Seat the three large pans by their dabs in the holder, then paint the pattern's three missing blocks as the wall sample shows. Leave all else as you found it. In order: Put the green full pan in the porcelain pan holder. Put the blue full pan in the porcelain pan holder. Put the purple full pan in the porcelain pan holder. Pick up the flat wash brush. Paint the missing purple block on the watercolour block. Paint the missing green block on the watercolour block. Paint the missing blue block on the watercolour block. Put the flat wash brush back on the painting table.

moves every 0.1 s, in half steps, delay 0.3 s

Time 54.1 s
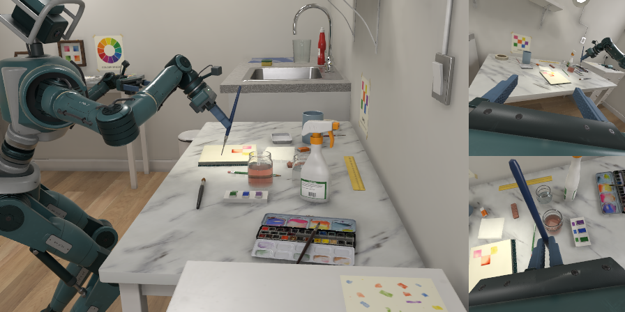C518 R495578578564577496496499400010e431560513 L409573730584507446446499416110e308605724

R513522606
R523526606e536508594
R526530603e530490585
R529530600e523488585
R528530596
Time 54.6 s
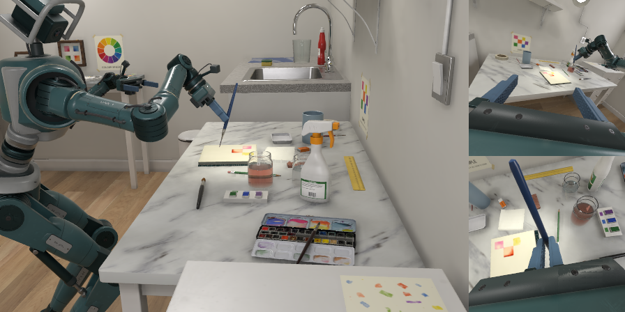C518 R494581607563577497496499400010e446565537 L409573730584507446446499416110e307605723

R524536579
R517540555
R510538528
R503532512
R500518500
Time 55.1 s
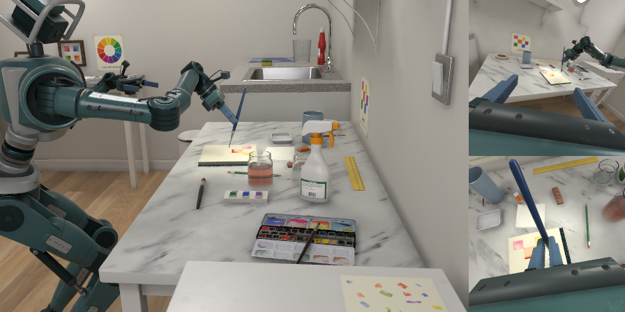C518 R501590631563577497496499400010e452565560 L409573730584507446446499416110e308605724

hold
hold
R500500500
hold
R502504499501500498500
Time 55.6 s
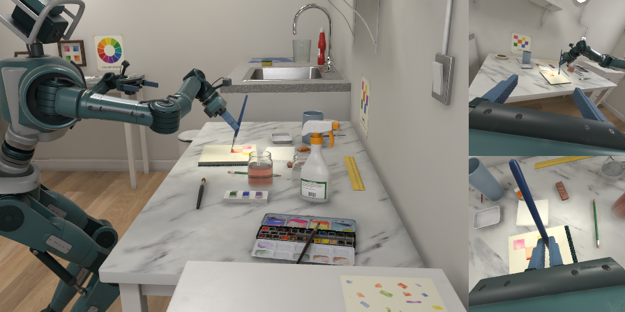C518 R502595633564577497496499400010e451567563 L409573730584507446446499416110e308605724

R501508498
R501508498
R500508500
R500508500
R500508500
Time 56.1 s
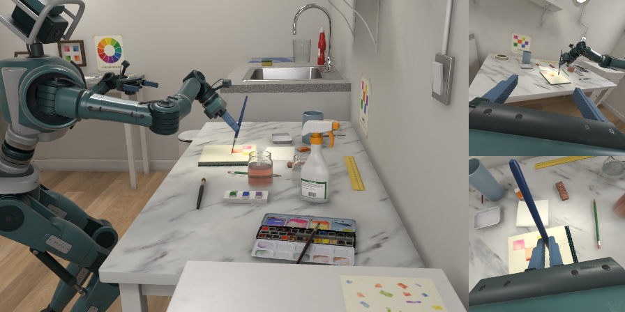C518 R502596633564576498496500400010e451568562 L409573730584507446446499416110e308605724

R500506500
R500506500
R500506500
R500508500
R500508500
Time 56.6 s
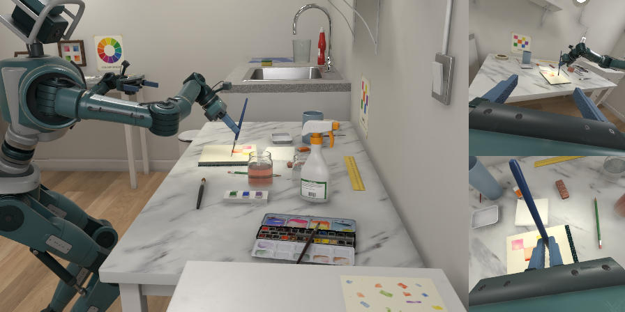C518 R502598633564577498496500400010e451569562 L409573730584507446446499416110e308605724

R500500500
hold
hold
hold
hold
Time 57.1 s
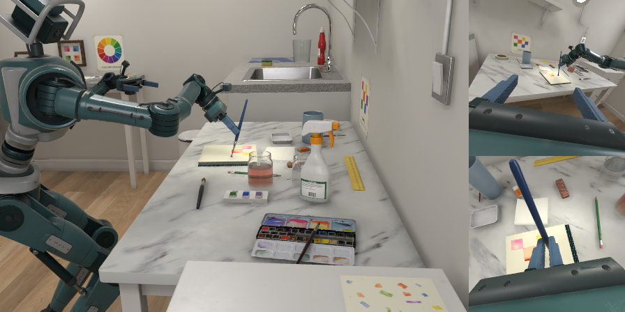C518 R502598633564577498496500400010e451569562 L409573730584507446446499416110e308605724

hold
hold
R500500500500502500500
R502500499
R508500500
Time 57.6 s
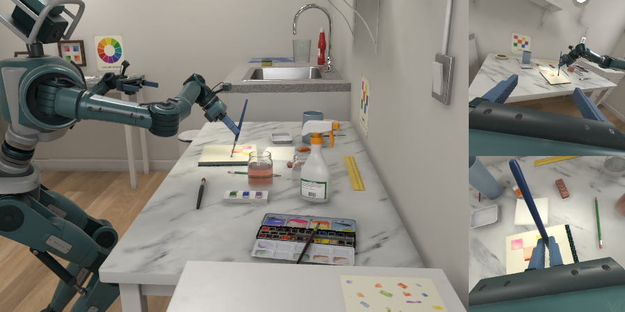C518 R502598633564577498496500400010e451569562 L409573730584507446446499416110e308605724

R516500500
R523500500
R522500498
R520500499
R520500499
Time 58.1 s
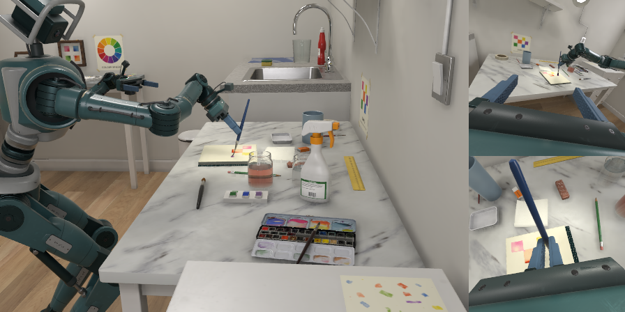C518 R504598633564577497495500400010e451569563 L409573730584507446446499416110e308605724

R520500499
R518500499
R513496501
R502492501
R482492497
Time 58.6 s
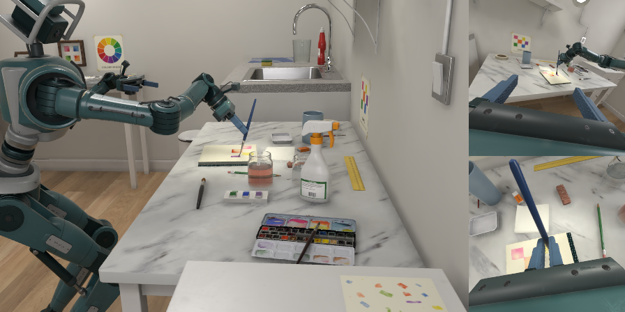C518 R510598633564577497495500400010e451568564 L409573730584507446446499416110e308605724

R466496491
R459502488
R464506489
R478508494
R493506498
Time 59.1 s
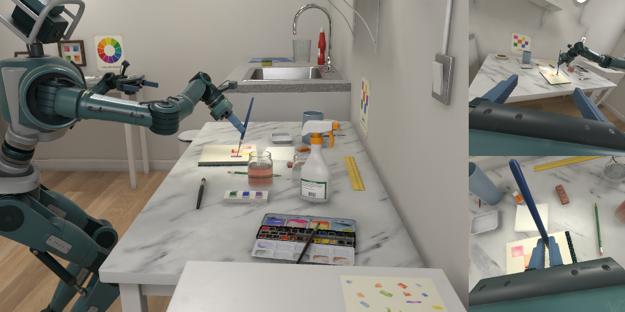C518 R506597631564576497496500400010e451568562 L409573730584507446446499416110e308605724

R508504500
R516502500
R520500499
R520500499
R520500499
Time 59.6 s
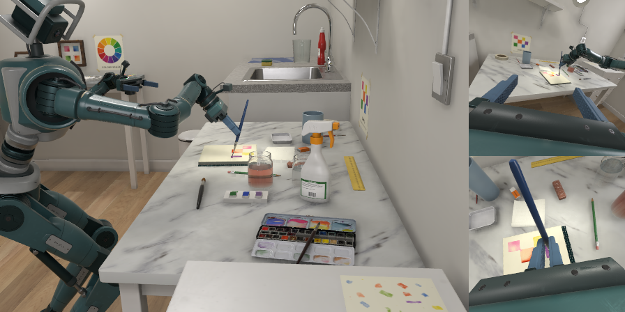C518 R503598630564577497495500400010e451569560 L409573730584507446446499416110e308605724

R521500501
R521500501
R518500499
R512496499
R502492499
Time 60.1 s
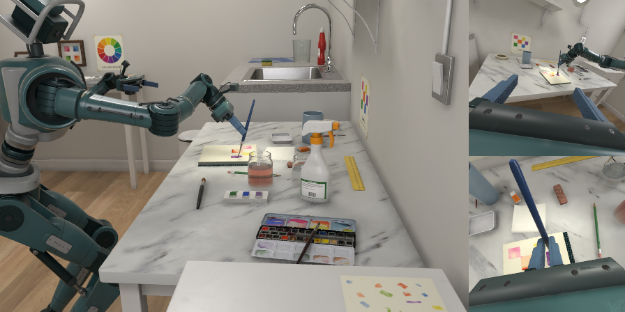C518 R509598630564577497495500400010e451569561 L409573730584507446446499416110e308605724

R484492496
R467496492
R459502488
R461506488
R478508494
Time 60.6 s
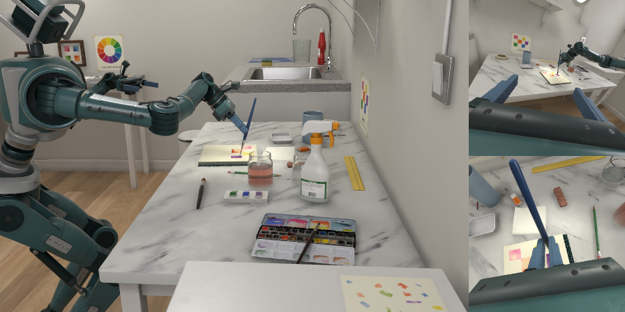C518 R508597629564576497496500400010e451568561 L409573730584507446446499416110e308605724

R493508498
R508504500
R516502500
R521500501
R520500499
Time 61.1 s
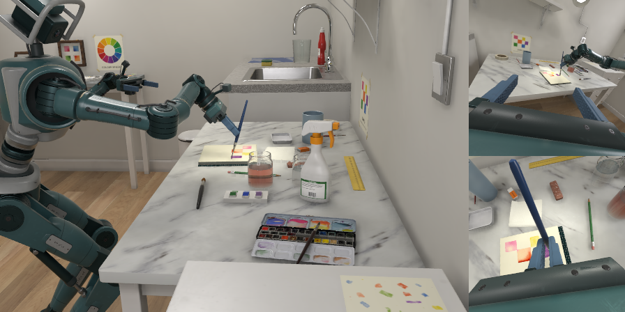C518 R502598628564577497495500400010e450569557 L409573730584507446446499416110e308605724

R520500499
R520500499
R520500499
R518500499
R513496501
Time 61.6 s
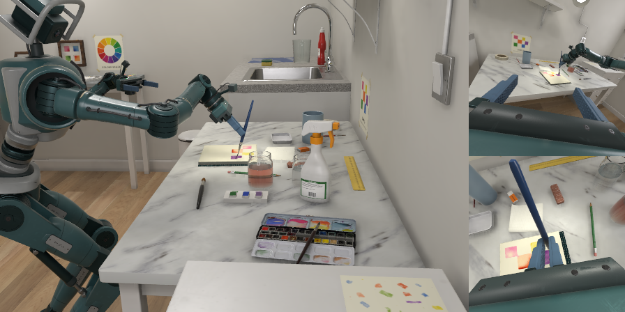C518 R507598627564577497495500400010e451569558 L409573730584507446446499416110e308605724

R504490501
hold
R500496500
hold
hold
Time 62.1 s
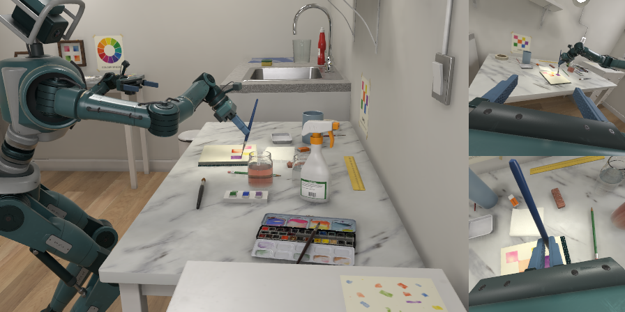C518 R510597627564577497496500400010e451568559 L409573730584507446446499416110e308605724

R500488500
R501470496
R504450476499500498500
R508434454
R513428432499500498500
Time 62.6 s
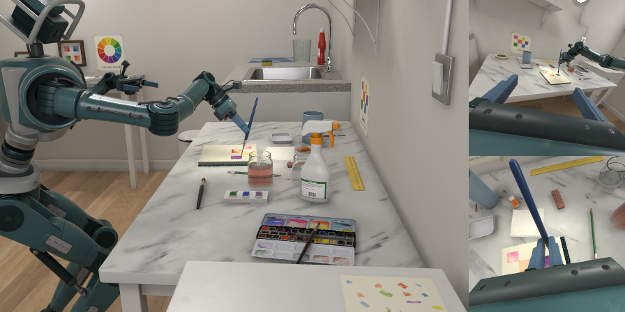C518 R511595627564577497496500400010e451568559 L409573730584507446446499416110e308605724

R517428417499500496500
R518430408499500496500
R517434404501500496500
R518450400501500496500
R519464393499500496500
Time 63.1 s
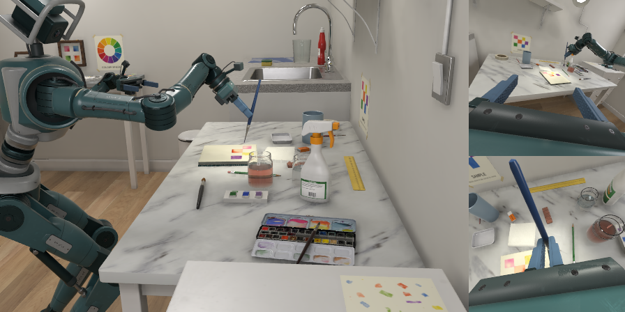C518 R513578611566575497496499400010e450561548 L409573730584507446446499416110e308605724

R519482389499500496500
R520496391499502496500
R517510404499500496500
R515522425499500496500
R509548456
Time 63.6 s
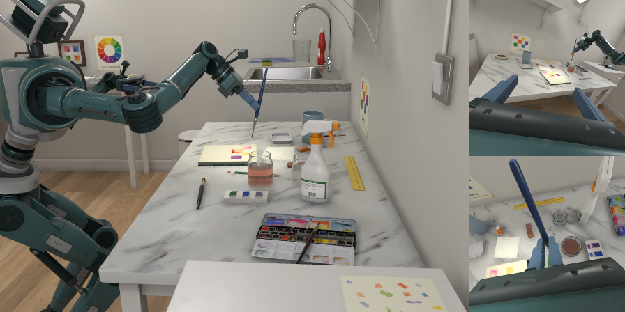C518 R518568583569572497496500400010e443557529 L409573730584507446446499416110e308605724

R503574481
R500586494e482514480
R499582498
R498564501
R499544502
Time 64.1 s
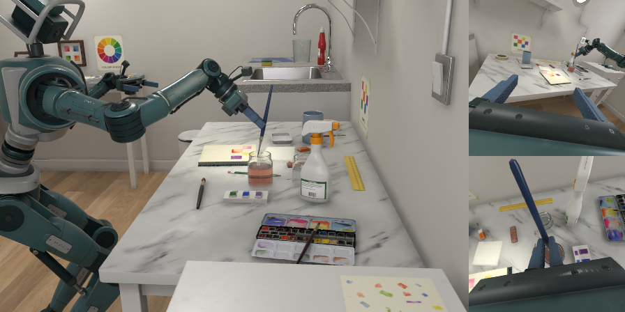C518 R521580569570571496495499400010e435560517 L409573730584507446446499416110e308605724

R500520515
R501506518
R500500492
R499498467
R500498492
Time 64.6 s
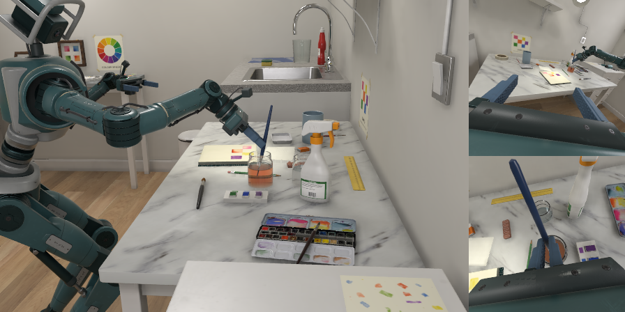C518 R521592571570571496496499400010e433562515 L409573730584507446446499416110e308605724

R501500527
R500500508500500500500
R499500473
R499498490
R501500527
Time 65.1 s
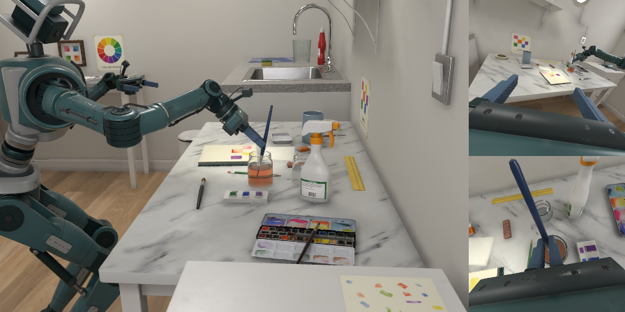C518 R521592571570571496496499400010e434563516 L409573730584507446446499416110e308605723

R501500510
R498500471
R498500478
R500500508
R501500518
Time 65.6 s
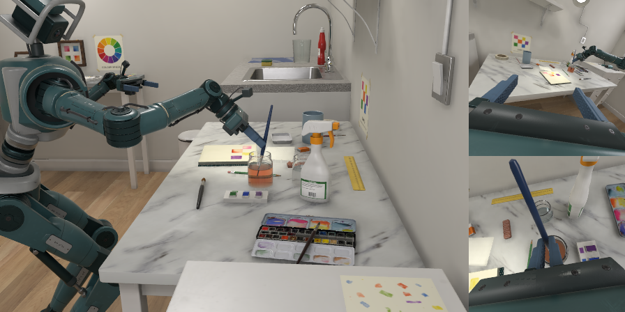C518 R521592569570571496495499400010e434563516 L409573730584507446446499416110e308605724

hold
hold
hold
R500488500
R500474500
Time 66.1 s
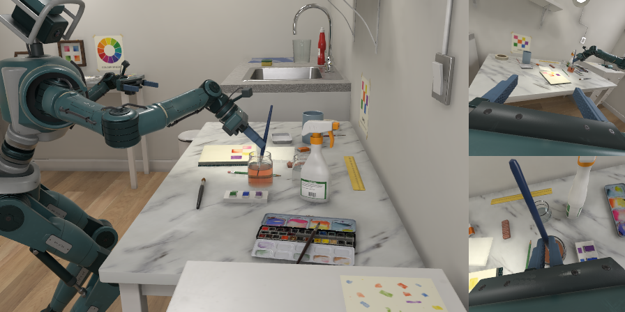C518 R521592569570571497496500400010e433563515 L409573730584507446446499416110e308605724

R500450500
R502430499
R502418499
R506420500
R521440502
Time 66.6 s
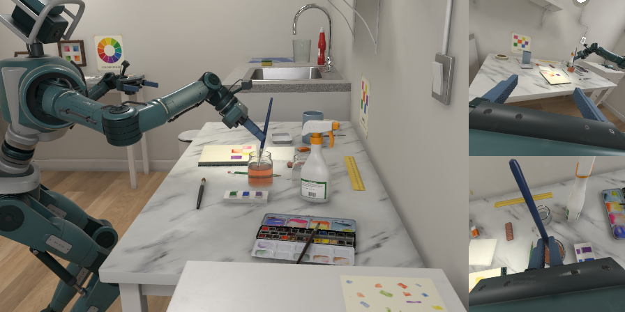C518 R521584569570571497496500400010e433561515 L409573730584507446446499416110e308605724

R542466503e522488529
R569490504e530488542
R590504502e536496556
R601512504e540500570
R599516504e537496575
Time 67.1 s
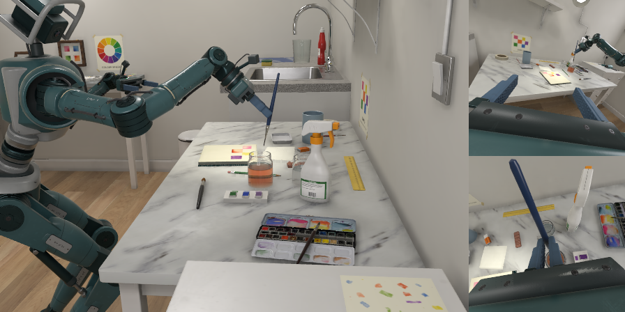C518 R525569569570571497496500400010e438557521 L409573730584507446446499416110e308605723

R580524503
R557538503
R531558500
R512576499
R502584499
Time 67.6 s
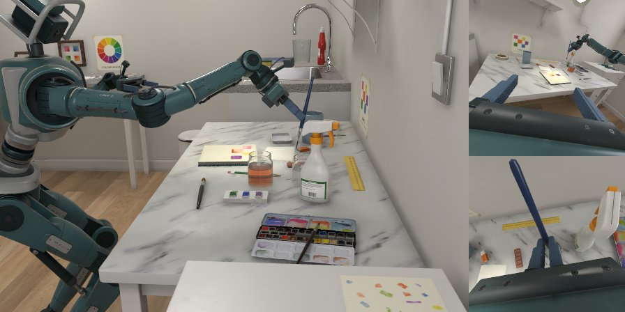C518 R549572570570572497496500400010e448556538 L409573730584507446446499416110e308605724

R500576500
R500558500
R500536500
R499518504
R500506508
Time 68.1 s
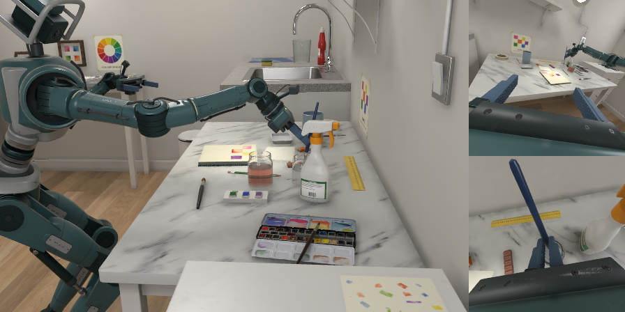C518 R553592570570571497496500400010e448563540 L409573730584507446446499416110e308605724

R499500498
R500498485
R499498490
R499500504
hold
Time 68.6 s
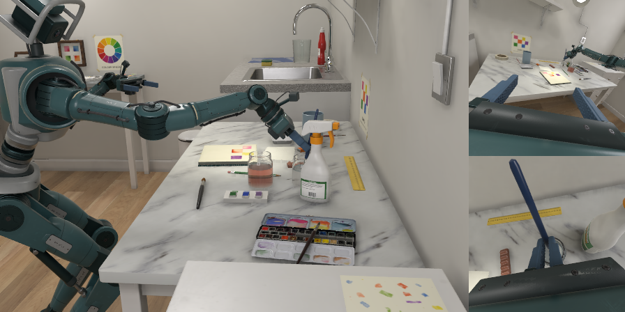C518 R553596570570571497495500400010e447565540 L409573730584507446446499416110e308605724

hold
hold
R500486500
R500470500
R500446500
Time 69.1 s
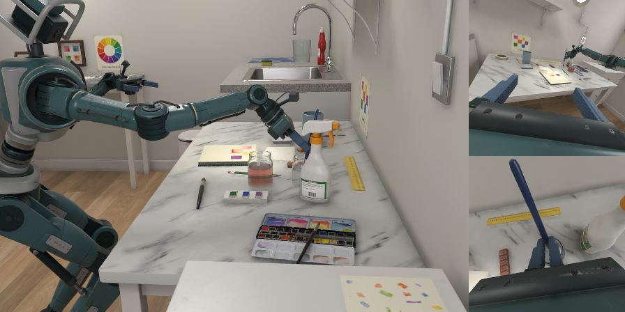C518 R553596570570571497496500400010e447565540 L409573730584507446446499416110e308605724

R500428500
R498414501
R493416496
R473434485
R451458472501500502500
